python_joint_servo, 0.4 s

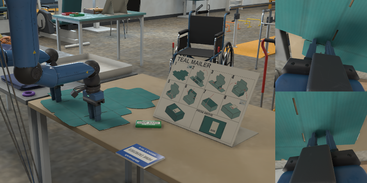R joints -10 -8 95 0 -83 10, 387 -162 16, 6 0 -100, 0 -100 0, 30. L joints -10 -9 95 -1 -82 10, 389 168 16, 8 0 -100, 0 -100 0, 29. Torso joints 795. Base. Camera -512 -1417 639, 64 70 -31, 74 -68 0
right.servo_j([-0.177, -0.145, 1.653, -0.008, -1.449, 0.176])
right.gripper.move(0.030)
left.servo_j([-0.167, -0.151, 1.659, -0.018, -1.433, 0.166])
left.gripper.move(0.029)
torso.move(0.795)
base.move(0.000, 0.000, 0.000)

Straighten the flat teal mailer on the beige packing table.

right.servo_j([-0.176, -0.164, 1.713, -0.009, -1.483, 0.167])
left.servo_j([-0.163, -0.171, 1.717, -0.013, -1.479, 0.161])
left.gripper.move(0.030)
